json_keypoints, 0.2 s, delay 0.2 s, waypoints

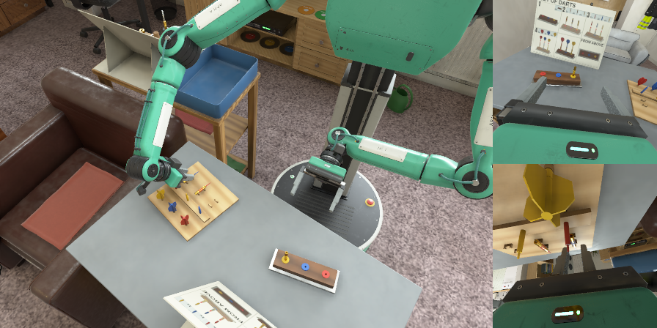R 444 -473 43, -58 26 -77, -40 -92 -1, 24. L 430 -48 132, 96 -10 -26, -10 -99 -1, 110. Base. Camera 992 -23 1012, -55 -23 -80, -39 92 0
{"right": {"points": [513.7, -504.4, 135.6, 452.5, -453.1, 43.4, 435.2, -493.0, 43.0]}, "left": {"points": [315.2, -37.0, 163.9, 423.8, -113.1, 131.9, 436.9, 16.2, 132.6]}, "base": [0.0, 0.0, 0.000]}

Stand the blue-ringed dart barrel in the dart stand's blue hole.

{"right": {"points": [513.2, -504.5, 120.1, 452.4, -453.5, 27.5, 435.1, -493.5, 27.1]}, "left": {"points": [315.2, -36.6, 163.9, 423.7, -113.0, 132.1, 437.0, 16.3, 132.5]}, "base": [0.1, 0.0, 0.000]}
